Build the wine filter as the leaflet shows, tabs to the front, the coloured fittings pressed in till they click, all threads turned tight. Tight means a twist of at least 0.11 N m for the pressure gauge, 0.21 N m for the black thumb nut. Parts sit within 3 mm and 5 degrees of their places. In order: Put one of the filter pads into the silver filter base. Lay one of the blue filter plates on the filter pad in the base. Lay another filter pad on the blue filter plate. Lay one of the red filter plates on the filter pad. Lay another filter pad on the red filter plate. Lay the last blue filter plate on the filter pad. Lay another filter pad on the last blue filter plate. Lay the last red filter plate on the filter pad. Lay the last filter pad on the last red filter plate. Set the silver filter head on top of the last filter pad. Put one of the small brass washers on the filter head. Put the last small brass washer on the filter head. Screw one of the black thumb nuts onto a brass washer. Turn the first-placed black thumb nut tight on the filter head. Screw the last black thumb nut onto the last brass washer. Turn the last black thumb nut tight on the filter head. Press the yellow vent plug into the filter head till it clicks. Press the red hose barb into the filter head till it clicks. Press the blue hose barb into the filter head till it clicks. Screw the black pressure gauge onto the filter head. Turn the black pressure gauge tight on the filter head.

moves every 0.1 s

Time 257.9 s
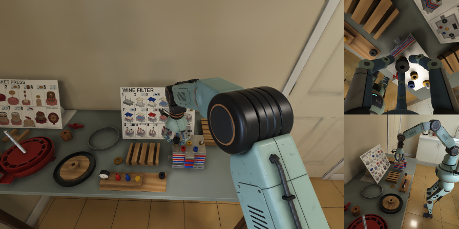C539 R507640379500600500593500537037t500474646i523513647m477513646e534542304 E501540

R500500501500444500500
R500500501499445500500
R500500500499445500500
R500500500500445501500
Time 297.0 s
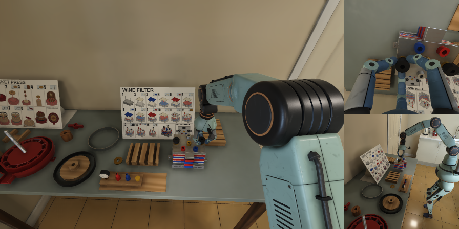C539 R538640379500600500413500550025t500480647i520509646m483510646e548537303 E501540

R498502502501556500500
R498502503501556500500
R499502503500555500500
R499502504501555500500t501511495i486499495m508494496
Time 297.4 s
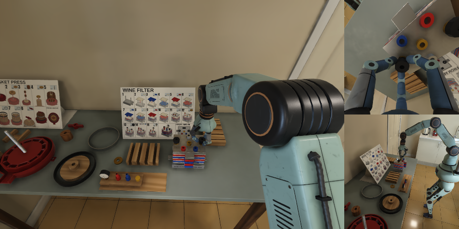C539 R538640379501600500479501598025t500480647i520508646m482509646e548537303 E501540

R499502504501556500500
R500502504501555500500
R500502504501556500500
R500502503501556500500t501512496i489498496
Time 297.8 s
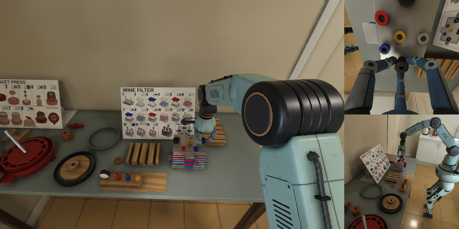C539 R538640379500600500557500582025t500479647i517509645m480508646e548537303 E501540

R501502503501556500500
R501502503501556500500
R501502503501556500500
R502502503501556500500t501511495i491496496m512496495
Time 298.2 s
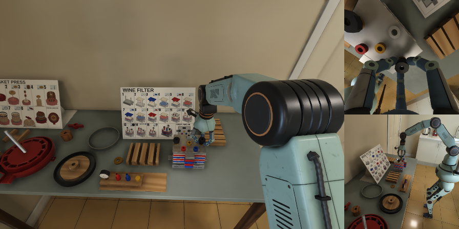C539 R538640379500600500599500513025t500481647i517511646m479509646e548537303 E501540

R502502502501555499500
R502502502501555499500
R502502502500555500500
R502501501500556500500t500506498i495497498m507497498
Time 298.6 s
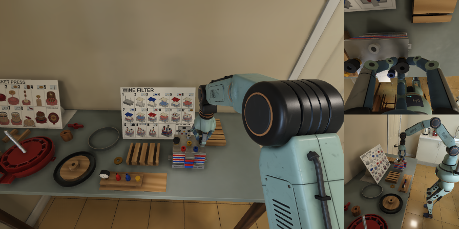C539 R538640379500600500577500436025t500481646i517511646m480510646e548537303 E501540

R501501501500556499500t500501500i499500500m501499500
R501502501501545499500t500498500i501501500m498500500
R501502500501523500500t500496500i503502500m496501500
R500501500500507500500t500495500i504502500m496501500
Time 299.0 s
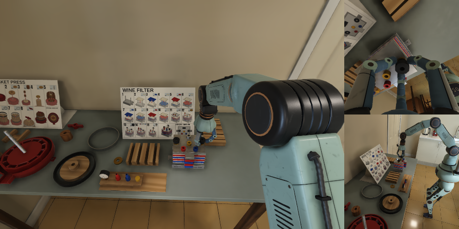C539 R538640379500600500535500406031t500478646i520512646m477511647e548537302 E501540

Rt500496500
Rt500496500m500501500
R500500500500490500500
R500500500500468500500m501501500
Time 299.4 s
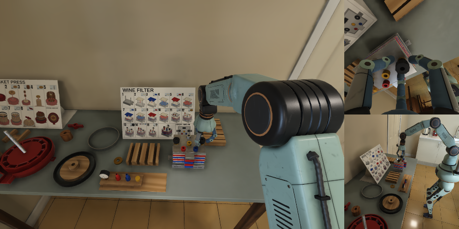C539 R538641379500600500546500411037t500474647i522513646m476512647e548537302 E501540

R500500500500451500500i501500500m501501500
R500500500500445500500
R500500500500445500500
R500500500500445500500
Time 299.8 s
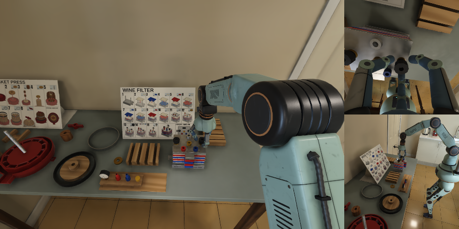C539 R538641379500600501596500474037t500474647i523513646m476513647e548537302 E501540

R500500500499444500500
R500500499499445500500
R499500500500446501500
R499500500500445501500
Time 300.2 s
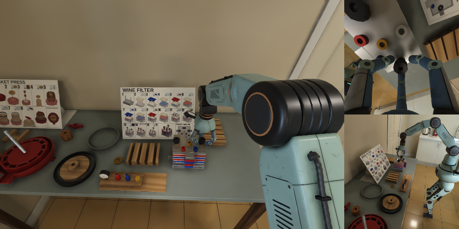C539 R538640379500600501585500553037t500474647i523513646m476513647e548537302 E501540

R500500499500445500500
R500500499500445500500
R500500500499445500500
R501500500499444499500
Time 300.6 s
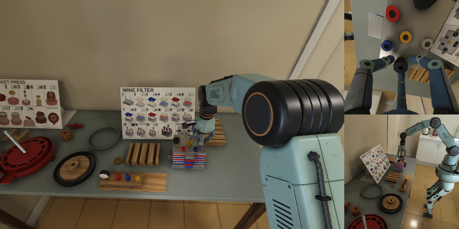C539 R538640379500600500517500599037t500474647i523513646m476513647e548537302 E501540

R500500500500445500500
R499500500500446500500
R500500500500445500500
R500500500499445500500
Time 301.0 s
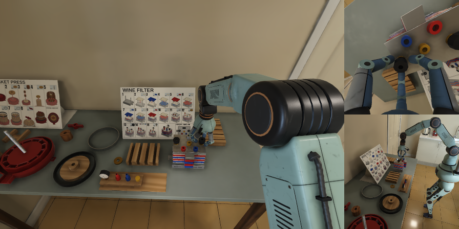C539 R538640379500600501439500579037t500474647i523513646m476513647e548537302 E501540

R500500500499445500500
R500501500500444500500
R500500500500445500500
R500500499500444500500
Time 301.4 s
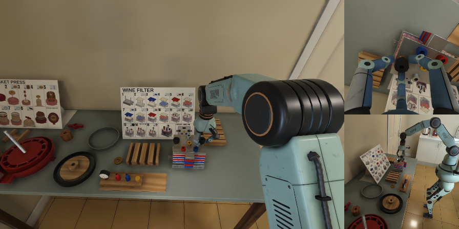C539 R538640379500600500400500508037t500474647i523513646m476513647e548537302 E501540

R500500499500445500500
R500500500500444500500
R500500500499444500500
R500500499499445500500
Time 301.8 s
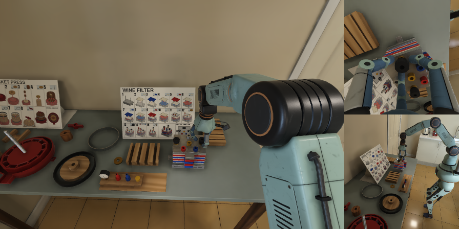C539 R538641379500600500427500431037t500474647i523513646m476513647e548537302 E501540

R499500500500445500500t500505500i497498501m505498500
R499500500500445500500
R500500500500456500500t500505500i496498500m505497500
R500500500500476500500t500505500i495497500m505497500
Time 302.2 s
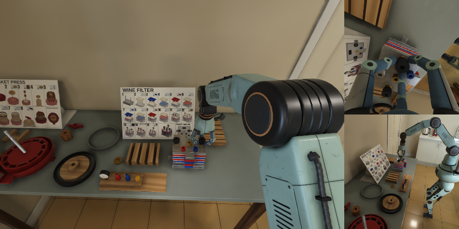C539 R538640379500600500489500401029t500478647i520512647m481511647e548537302 E501540

Rt500499500i499499500m505497500
Rt500502499i497498498m503499498
Rt500505497i493495496m507497496
R500500500500511500500t500507497i491495495m508496495
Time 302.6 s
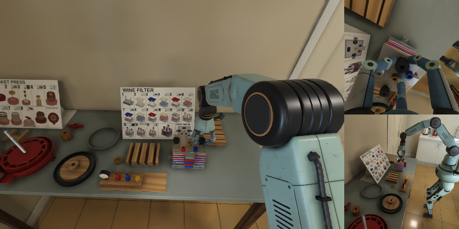C539 R538641379500600500489500401026t500479646i519511647m482510646e548537302 E501540

R500500500500532500500i491495496
R500500500500549500500
R501499500501555500500t500506498i490496496m507495497
R500499500501556500500t500507497m508495496
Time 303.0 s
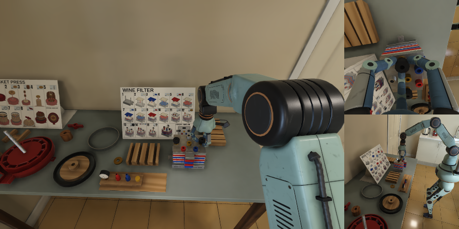C539 R538641379500600501427501432026t500479646i519511646m483510646e548537302 E501540

R500500499500555500500t500508497i488494495m510494495
R500500499500555500500
R500499499500555500500
R499499499500555500500i489495495
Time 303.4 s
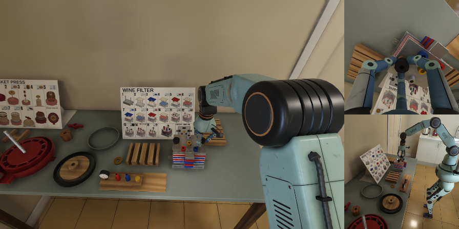C539 R538641379500600500400500509025t500479646i519510646m482509646e548537302 E501540

R499500499500555500500
R499500499500555500500
R499499500501555500500
R499499500501556500500
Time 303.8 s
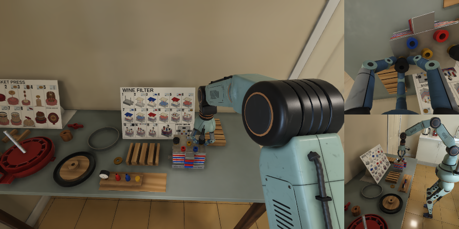C539 R538641379501600500439500579025t500479646i518511646m482509646e548537302 E501540

R498500500500555500500
R498500500500555501500
R498499500501555500500t500509496m512496495
R498499500501555500500
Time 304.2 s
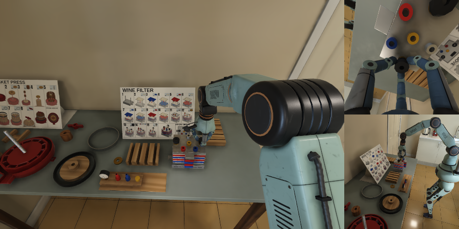C539 R538641378501600500518500598025t500479646i518511646m482509646e548537302 E501540

R498500501501555500500
R498499501501556500500
R498499501501555500500
R499500501501555500500
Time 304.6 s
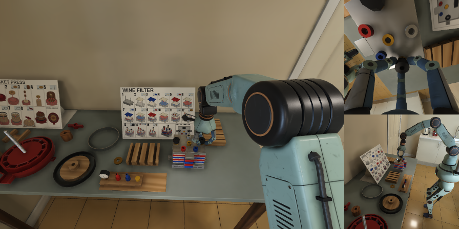C539 R538641378501600500585499553025t500480646i518511646m482509646e548537302 E501540

R499499501500556500500
R499499502500555500500
R499500502501555500500
R500499501501556500500
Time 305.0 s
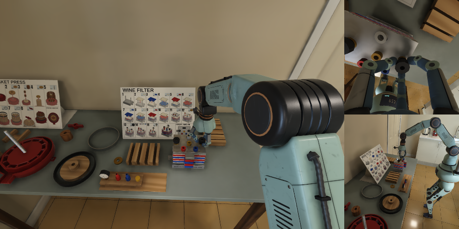C539 R538641378500600500596500473025t500480646i518512646m482510646e548537302 E501540

R500499501501555500500
R500500501501556500500t500504499i494496498m506497498
R500499501501556500500t500501500i499500500m501500500
R500499501500545500500t500498500i501501500m498501500
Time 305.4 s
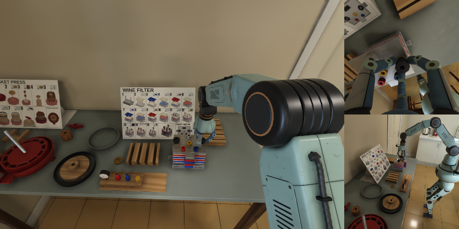C539 R538641379500600501546501411027t500479646i520512647m482511647e548537302 E501540

R500500501500524500500t500496500i503502500m496502500
hold
hold
R500500499t500498500m498501500
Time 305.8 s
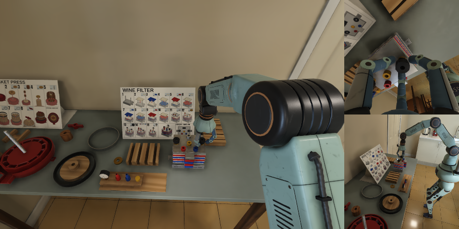C539 R538641379500600501535501406034t500476646i522513647m478512647e548537302 E501540

R500500499500489500500t500498500i501500500m498501500
R500500500500467500500
R500500500500451500500t500499500
R500500500500446500500
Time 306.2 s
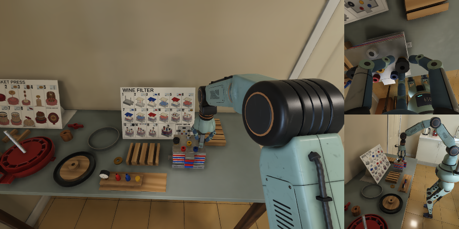C539 R538641378500600501577501437037t500474646i523513647m477513647e548537302 E501540

R500500500500445500500
R500500500499444500500
R500500500499445500500
R500500500500446500500
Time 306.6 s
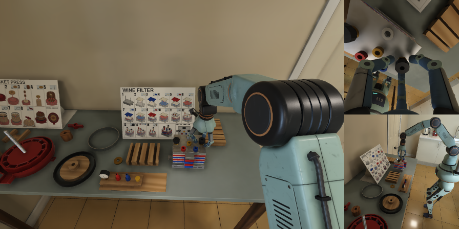C539 R538641378500600500599500514037t500474646i523513647m477513647e548537302 E501540

R500500500500444500500
R500500500500444500500
R500500500500445500500
R500500500500445500500
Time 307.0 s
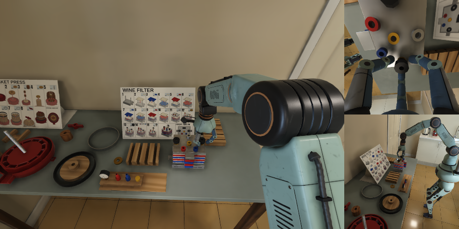C539 R538641378500600501555499583037t500474646i523513647m477513647e548537302 E501540

R500500500499444500500
R500500500499444500500
R500500500500445500500
R500500500500444500500
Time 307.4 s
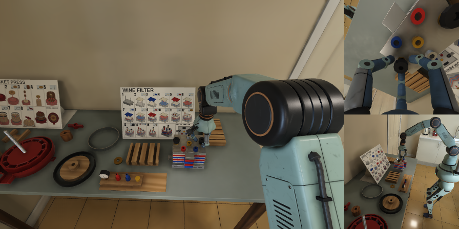C539 R538641378500600501475499597037t500474646i523513647m477513647e548537302 E501540

R500500500499445500500
R500500500499446500500
R500500500500445500500
R500500500500444500500
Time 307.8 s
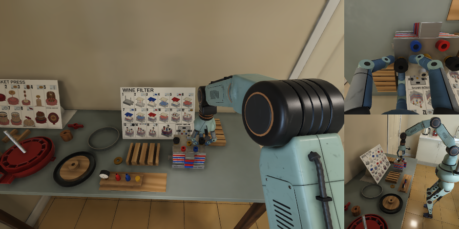C539 R538641378500600501411500546037t500474646i523513647m477513647e548537302 E501540

R500500500500445500500
R500500500499445500500
R500500500499445500500
R500500500500445500500
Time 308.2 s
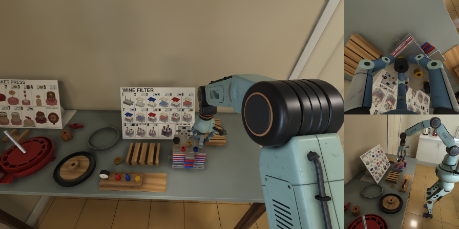C539 R538641378500600500406500466037t500474646i523513647m477513647e548537302 E501540

R500500500500444500500
R500500500500444500500
R500500500500445500500t500504501i495497500m505497500
R500500500500446500500
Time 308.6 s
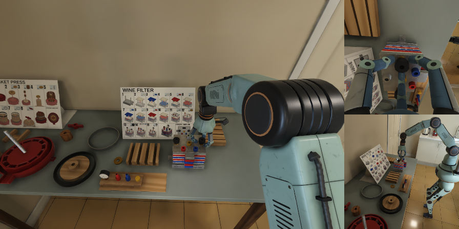C539 R538641379500600500462501407033t500476647i521512647m479512647e548537302 E501540

R500500500500455500500t500505500i495497500m505497500
R500500500500477500500t500506500i499499500m505497500
Rt500506500m501500500
Rt500503499i495495498m504498498
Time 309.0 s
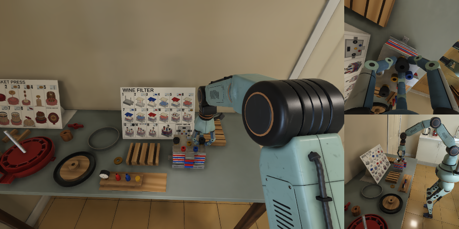C539 R538641379500600501492501400028t500480648i519513647m481511648e548537302 E501540

Rt500505496i490493495m509496495
R500501500500510500500t500506496i490492495m510495495
R500500500500532500500i491493496m509495496
R500500500500549500500m508495497
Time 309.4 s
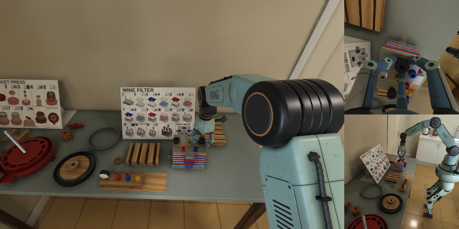C539 R538641378500600500461501408026t500479646i519511647m483510646e548537302 E501540

R500500500500555500500i490495496
R500500500500555500500t500508497i489494495m509494496
R500500500500556500500i488494495m510494495
R500500500500555500500t500509496i487494494
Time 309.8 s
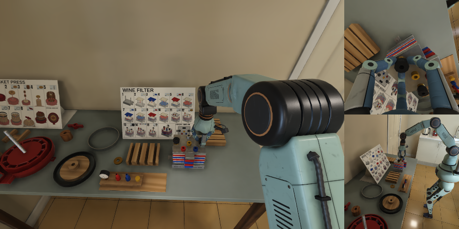C539 R538641379500600500406500467026t500479647i518511647m483510646e548537302 E501540

R500500500500555500500
R500500499501555500500
R500500499501555500500
R499499499500555500500
